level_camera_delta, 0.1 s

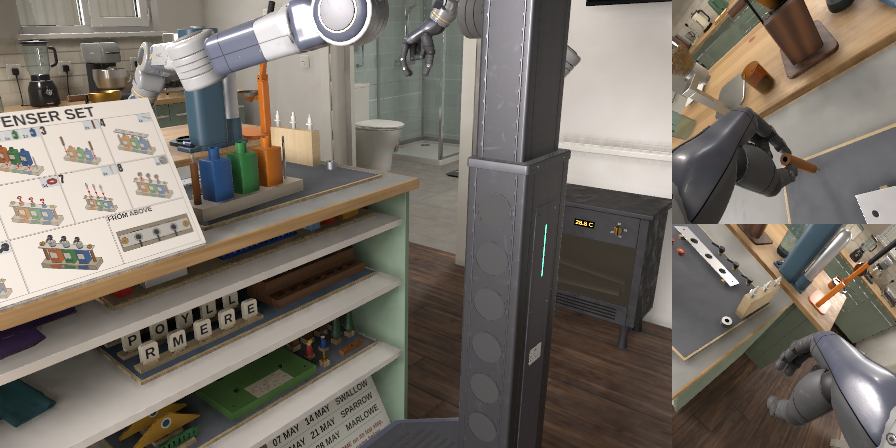R 218 101 1598, 0 100 0, -87 0 49, 34, tips 15 22 124, 24 72 126, 6 71 125, -10 40 66, -21 39 59. L -491 247 1403, 0 100 0, 83 0 -56, 3, tips 15 -32 124, 16 -57 125, 6 -44 69, -10 -40 61, -21 -40 55. Base. Camera 1247, -1 32 95, 100 3 0

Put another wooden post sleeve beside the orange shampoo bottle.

R500500500500500500501t500500500i500500500m500500500r500500500l500500499 L519468497500500500497t502487496i502512495m500500497r500500497l500500498 B500500500
